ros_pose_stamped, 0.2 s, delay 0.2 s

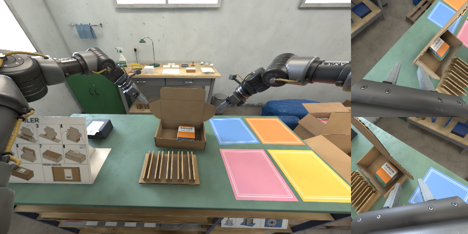R 690 -181 216, 31 47 -83, 82 -58 -2, 44. L 709 247 218, 27 -49 -83, -86 -51 2, 44. Base. Head 6 38. Camera 135 7 560, 78 8 -62, 10 -99 0
right_pose: {position: {x: 0.6897, y: -0.1813, z: 0.2156}, orientation: {x: -0.850, y: -0.438, z: -0.257, w: 0.142}}
right_gripper: {position: 0.0445}
left_pose: {position: {x: 0.7091, y: 0.2474, z: 0.2178}, orientation: {x: 0.831, y: -0.473, z: 0.249, w: 0.153}}
left_gripper: {position: 0.0439}
base: {forward: 0.0000, left: 0.0000, turn_left: 0.000}
head: {pan: 0.104, tilt: 0.664}

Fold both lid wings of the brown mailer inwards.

right_pose: {position: {x: 0.7133, y: -0.1867, z: 0.2159}, orientation: {x: -0.827, y: -0.477, z: -0.251, w: 0.158}}
left_pose: {position: {x: 0.7097, y: 0.2487, z: 0.2169}, orientation: {x: 0.831, y: -0.473, z: 0.249, w: 0.154}}
